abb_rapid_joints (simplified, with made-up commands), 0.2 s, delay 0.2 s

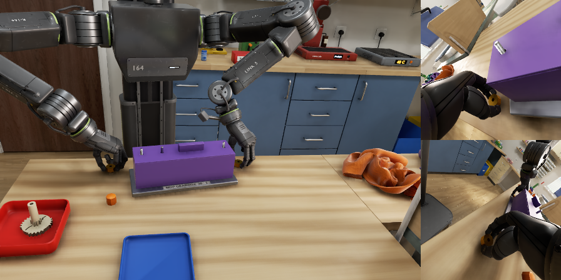R joints 97 64 -123 119 112 -38 -54, 388 -176 16, 0 0 -100, 1 100 0, 20, tips 12 22 104, 20 56 105, 6 55 105, -8 34 56, -18 33 50. L joints 110 31 -140 129 48 -75 140, 439 172 16, 0 0 -100, -86 -51 0, 20, tips 12 -23 105, 20 -56 105, 5 -55 105, -8 -34 55, -18 -33 50. Torso joints 713. Base. Camera 1121 -181 481, -83 32 -47, 32 94 7
T_ROB_R: MoveAbsJ [97.5,64.0,-122.7,119.0,111.9,-38.1,-54.2], v10, fine, tool0;
T_ROB_R: g_MoveTo 20.3;
T_ROB_R: Set_thumb [12.2,22.4,104.3];
T_ROB_R: Set_index [20.2,55.9,105.0];
T_ROB_R: Set_middle [5.5,54.6,105.4];
T_ROB_R: Set_ring [-8.4,33.7,55.6];
T_ROB_R: Set_little [-18.2,32.8,49.8];
T_ROB_L: MoveAbsJ [110.4,31.1,-139.6,128.9,48.1,-74.9,140.1], v10, fine, tool0;
T_ROB_L: g_MoveTo 20.2;
T_ROB_L: Set_thumb [12.3,-22.6,104.6];
T_ROB_L: Set_index [19.7,-56.1,105.2];
T_ROB_L: Set_middle [5.1,-54.8,105.5];
T_ROB_L: Set_ring [-8.2,-33.9,55.3];
T_ROB_L: Set_little [-18.0,-32.8,49.9];
Set_torso [713.4];
Set_base [0.0,0.0,0.0];

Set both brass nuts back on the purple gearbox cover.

T_ROB_R: MoveAbsJ [97.6,64.1,-122.7,119.2,111.8,-38.2,-53.9], v10, fine, tool0;
T_ROB_R: g_MoveTo 1.9;
T_ROB_R: Set_thumb [14.2,40.7,98.4];
T_ROB_R: Set_index [19.1,48.3,103.2];
T_ROB_R: Set_middle [4.6,46.1,101.4];
T_ROB_R: Set_ring [-8.4,33.7,53.6];
T_ROB_R: Set_little [-17.2,32.8,47.8];
T_ROB_L: MoveAbsJ [110.5,31.2,-139.5,129.1,48.2,-75.0,140.1], v10, fine, tool0;
T_ROB_L: g_MoveTo 2.1;
T_ROB_L: Set_thumb [14.4,-38.5,99.4];
T_ROB_L: Set_index [18.8,-49.6,103.0];
T_ROB_L: Set_middle [5.1,-47.6,102.2];
T_ROB_L: Set_ring [-8.2,-33.9,52.3];
T_ROB_L: Set_little [-17.0,-32.8,47.7];
Set_base [-0.1,0.0,0.0];
